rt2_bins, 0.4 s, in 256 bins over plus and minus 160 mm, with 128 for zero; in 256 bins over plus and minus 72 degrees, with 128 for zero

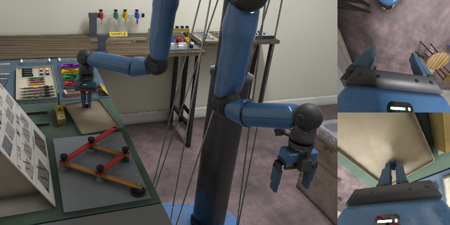R 294 -469 821, 0 0 -100, 82 -58 0, 16. L 80 498 938, 0 0 -100, -94 34 0, 94. Base. Camera 925 1015 1604, -53 -72 -45, -82 56 7

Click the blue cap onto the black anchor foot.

0 132 148 144 128 128 132 254 128 128 128 128 128 128 0 128 128 128
